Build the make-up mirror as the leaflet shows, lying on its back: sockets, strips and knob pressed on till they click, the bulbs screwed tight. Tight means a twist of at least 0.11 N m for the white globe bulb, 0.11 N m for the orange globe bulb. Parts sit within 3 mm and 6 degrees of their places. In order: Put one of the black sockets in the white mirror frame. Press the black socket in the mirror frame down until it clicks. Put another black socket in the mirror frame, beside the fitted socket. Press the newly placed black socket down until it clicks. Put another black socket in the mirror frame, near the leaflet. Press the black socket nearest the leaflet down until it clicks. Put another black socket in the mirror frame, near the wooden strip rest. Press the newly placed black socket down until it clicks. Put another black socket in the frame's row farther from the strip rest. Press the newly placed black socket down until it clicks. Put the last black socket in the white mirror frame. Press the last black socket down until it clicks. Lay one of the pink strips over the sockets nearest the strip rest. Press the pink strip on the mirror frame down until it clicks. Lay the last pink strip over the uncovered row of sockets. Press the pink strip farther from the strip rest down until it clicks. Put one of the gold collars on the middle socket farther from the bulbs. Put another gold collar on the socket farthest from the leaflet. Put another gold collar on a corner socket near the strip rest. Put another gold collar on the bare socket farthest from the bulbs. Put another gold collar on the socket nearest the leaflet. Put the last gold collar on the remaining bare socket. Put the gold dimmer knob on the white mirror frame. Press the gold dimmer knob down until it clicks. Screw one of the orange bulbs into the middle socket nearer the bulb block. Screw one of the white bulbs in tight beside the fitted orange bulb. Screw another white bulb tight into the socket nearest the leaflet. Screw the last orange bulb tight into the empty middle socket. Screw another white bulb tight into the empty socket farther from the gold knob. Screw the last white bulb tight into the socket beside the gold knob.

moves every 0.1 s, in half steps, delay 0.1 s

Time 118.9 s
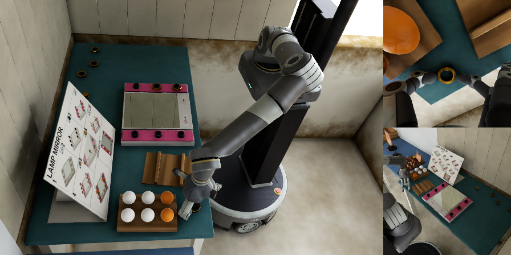C547 R531767402500600500557500582044t500464658i530622659m500532660r470622659e600649452

R500500500i500502498
Rt500506500m500496500
Rt500499500m500495500
R500502502t500499499i500502498m500497499r500502498
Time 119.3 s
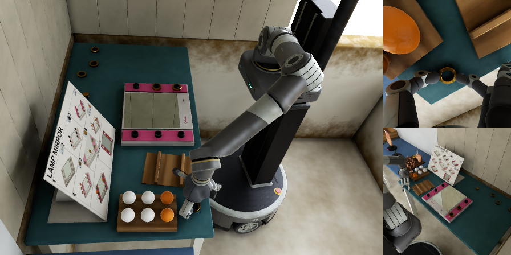C547 R531767402500600500557500582034t500472658i530622660m500528660r470622660e600649452

Rt500501498i500499501m500495498r500499501
Ri500496503m500497498r500496503
Rt500504499i500495504m500496499r500495504
Ri500495504r500495504
Ri500494505r500493505
hold
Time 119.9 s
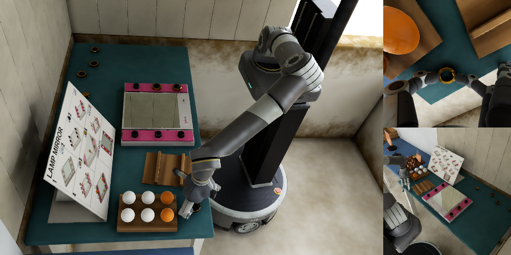C547 R531767402500600500557500582033t500470658i530616664m500526659r470617664e600649452

Rt500503499i500498501
R500498500r500496502
R500486502i500501499r500496502
R499474508500502498500t500504499i500502499m500495499r500495503
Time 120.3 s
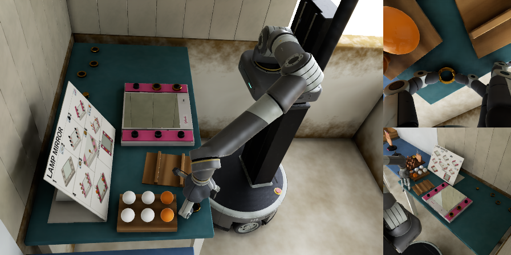C547 R531767402500600501557500582033t500471658i530611668m500526660r470610668e600649452

R493466537499506496500i500502499m500494498r500493504
R485464569501508496500i500501499r500492505
R482470589503510495500i500498501r500493504
R481478599505512495500t500504498r500494503
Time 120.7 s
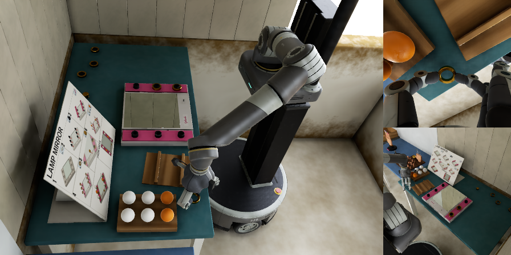C547 R529760410502600501560498580032t500471658i530610669m500527660r470603673e600641455

R480484602507514493500
R480484602507514493500
R480484604507514493500i500504497r500497501e484474516
R482482603507514493500
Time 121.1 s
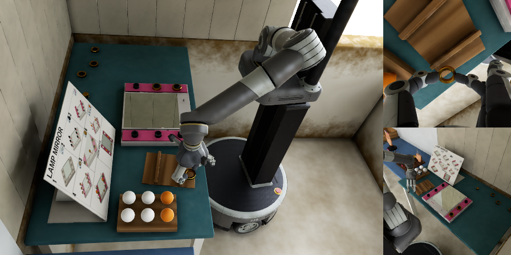C547 R525756432506600504568493573032t500471658i530604673m500527660r470597675e596632460

R480482602507514495500
R478484602507512495500
R478484604507512495500
R480486602507514495500
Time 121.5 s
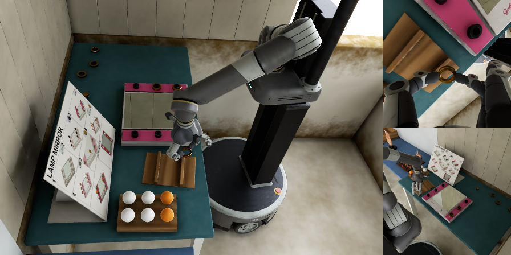C547 R521752455511599507574487566032t500471658i530602674m500527660r470595676e592626464

R481490595507512495500
R483496585507510495500
R491512552
R496522519502502500500
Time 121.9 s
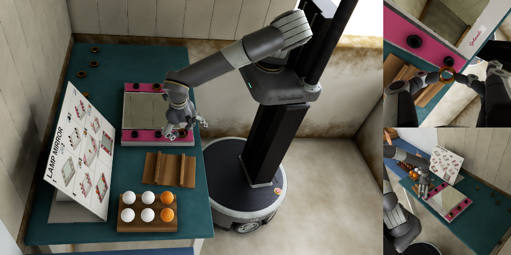C547 R517750477516598510579481558032t500471658i530602674m500527660r470594676e585623468

R501518504502502500500
hold
hold
hold
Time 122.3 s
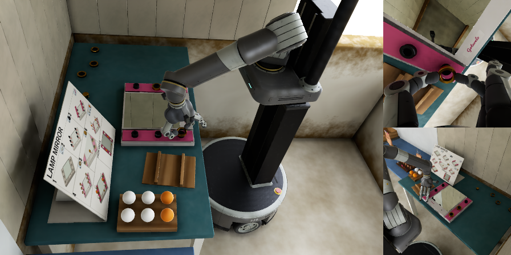C547 R516754479516598511580480556032t500471658i530602674m500527660r470594676e582625467

R500500498
hold
hold
R498504502502500498500
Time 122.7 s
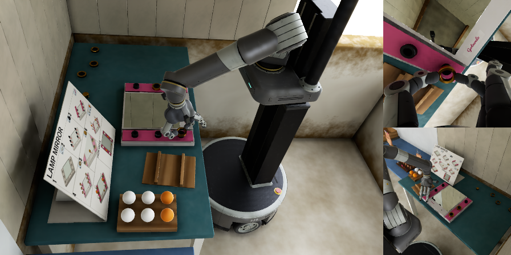C547 R516754479516598511580480556032t500471658i530602674m500527660r470594676e583625467

R494508503503500495500
R494508501501500496500
R498508500
R505504503
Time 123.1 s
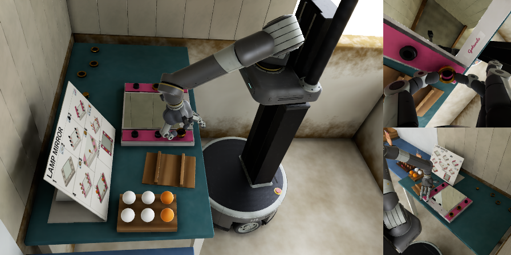C547 R515755479519597513580478556032t500471658i530602674m500527660r470594676e580627467

R507502505498500502500
R506502503493500509500
R505502503488500518500
R504504501485500520500
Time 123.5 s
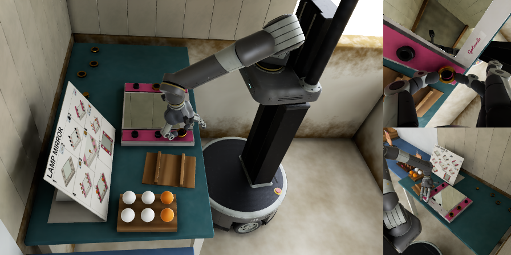C547 R516756480516598510580481557032t500471658i530602674m500527660r470594676e582625467

R502508502487500520500t500503499i500505497m500495498
R500510500491500511500t500501500i500502499m500498500
R500510500t500499500i500500501m500501500
Rt500498500i500499501m500502500
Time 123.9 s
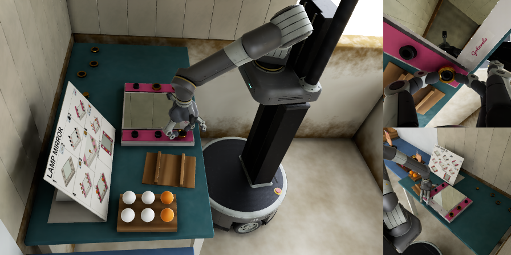C547 R517758480503600501582497558033t500471658i530604673m500527660r470594676e585620470

R500502500t500496500m500504500
Rt500493500i500510494m500508500r500513494
Ri500512492r500517491
Rr500520487
